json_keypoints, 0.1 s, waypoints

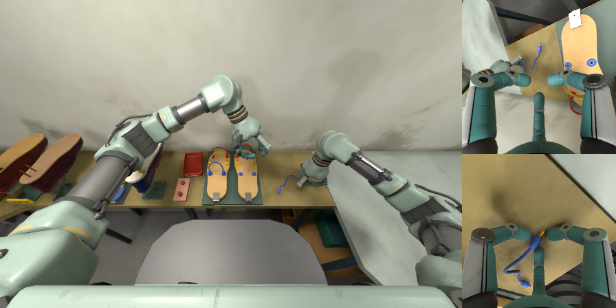R 449 -322 -1, 0 0 -100, -100 -8 0, 29, tips 0 -22 132, 19 11 132, -19 11 132. L 459 -103 173, -25 -50 -83, -24 86 -45, 29, tips 0 22 132, 20 -11 132, -19 -11 133. Base. Head 0 49. Camera 104 -2 581, 66 0 -75, 0 -100 0
{"right": {"points": [448.5, -322.0, 118.8, 472.9, -320.1, -1.2, 424.2, -324.2, -1.2], "thumb": [0.0, -22.5, 132.1], "index": [19.3, 11.3, 132.0], "middle": [-19.4, 11.4, 132.0]}, "left": {"points": [488.6, -43.2, 273.0, 452.7, -82.0, 162.6, 464.5, -124.1, 184.4], "thumb": [0.0, 22.5, 132.4], "index": [19.6, -11.1, 132.2], "middle": [-19.4, -10.9, 132.5]}, "base": [0.0, 0.0, 0.000], "head": [0.001, 0.849]}

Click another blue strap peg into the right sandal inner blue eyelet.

{"right": {"points": [448.4, -322.2, 116.8, 468.6, -320.7, -3.2, 428.0, -324.5, -3.2], "thumb": [0.0, -18.0, 133.1], "index": [16.3, 9.3, 133.0], "middle": [-16.4, 9.4, 132.9]}, "left": {"points": [489.3, -43.0, 272.5, 453.8, -82.0, 162.1, 465.1, -123.6, 183.6], "thumb": [0.0, 22.4, 132.4], "index": [19.6, -11.3, 132.1], "middle": [-18.9, -10.5, 132.2]}, "base": [0.2, 0.3, 0.001], "head": [0.014, 0.841]}
